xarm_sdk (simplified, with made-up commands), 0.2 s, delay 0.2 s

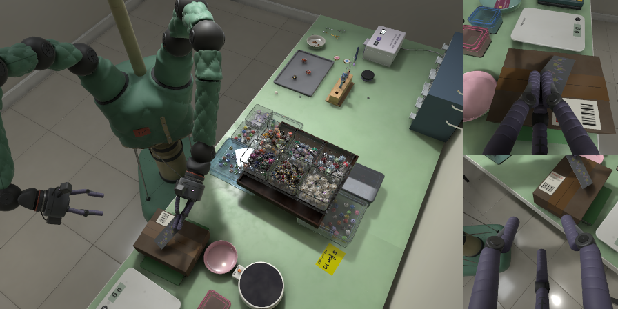R 580 -173 176, 4 82 -57, 88 24 41, 59. L 676 54 119, 74 -52 -44, -32 -84 45, 4. Camera 1180 178 1144, -58 8 -81, 22 97 -6
right.set_servo_cartesian([580.3, -173.5, 176.0, 144.3, -45.3, 132.6])
right.set_gripper_position(491)
left.set_servo_cartesian([676.5, 54.3, 119.3, 134.3, -51.2, 17.8])
left.set_gripper_position(30)

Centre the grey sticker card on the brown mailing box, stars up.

right.set_servo_cartesian([580.3, -173.5, 176.1, 144.3, -45.3, 132.6])
left.set_servo_cartesian([676.5, 52.6, 100.9, 134.1, -51.3, 17.9])
left.set_gripper_position(33)
